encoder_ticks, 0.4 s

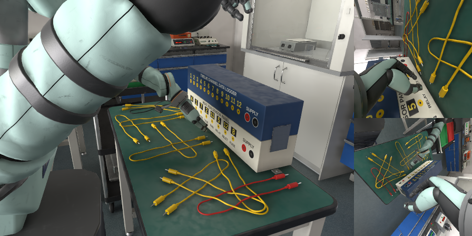R joints 136 54 -68 77 153 -122 -1, 501 -98 451, 45 -39 -80, 0 90 -44, 8, tips 13 24 105, 13 54 105, 6 37 63. L joints 72 82 -69 118 72 -34 -17, 555 217 67, 63 13 -77, -16 99 3, 7, tips 13 -25 105, 13 -53 105, 5 -37 63. Torso joints 177. Base. Camera 255 -554 458, 24 89 -39, 97 -26 -1
3595,2658,1276,2920,3785,663,2034,8,13,24,105,13,54,105,6,37,63,2865,2981,1267,3395,2864,1664,1849,7,13,-25,105,13,-53,105,5,-37,63,177,0,0,2048

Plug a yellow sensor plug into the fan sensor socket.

3594,2658,1277,2921,3783,665,2033,8,13,25,105,13,54,106,5,37,62,2834,2959,1275,3383,2807,1680,1876,8,13,-25,105,13,-53,106,5,-36,62,177,0,0,2048
